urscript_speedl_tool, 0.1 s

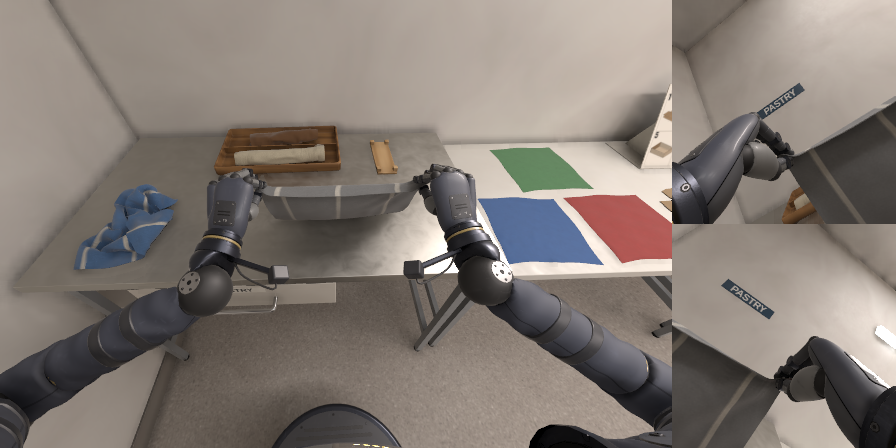R 169 335 407, -15 43 89, -8 -90 42, 0, tips 13 42 124, 21 50 125, 2 47 126, -12 47 122, -27 49 109. L -151 336 394, 9 44 89, -4 90 -44, 0, tips 14 -38 124, 21 -48 125, 5 -49 126, -12 -47 122, -28 -49 109. Base. Head -3 49. Camera 1437, 0 75 66, 100 0 0

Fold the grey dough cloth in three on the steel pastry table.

speedl(in_tool([-0.008, 0.171, 0.018, 0.18, 0.04, 0.07]), a=5) # right
rq_move(255) # right
set_thumb([0.000, 0.000, 0.000]) # right
set_index([0.000, 0.000, 0.000]) # right
set_middle([0.000, 0.000, 0.000]) # right
set_ring([0.000, 0.000, 0.000]) # right
set_little([0.000, 0.000, 0.000]) # right
speedl(in_tool([-0.011, -0.167, 0.018, -0.19, 0.00, 0.00]), a=5) # left
rq_move(255) # left
set_thumb([0.000, 0.000, 0.000]) # left
set_index([0.000, 0.000, 0.000]) # left
set_middle([0.000, 0.000, 0.000]) # left
set_ring([0.000, 0.000, 0.000]) # left
set_little([0.000, 0.000, 0.000]) # left
set_base([0.000, 0.000, 0.00])
set_head([0.00, 0.00])
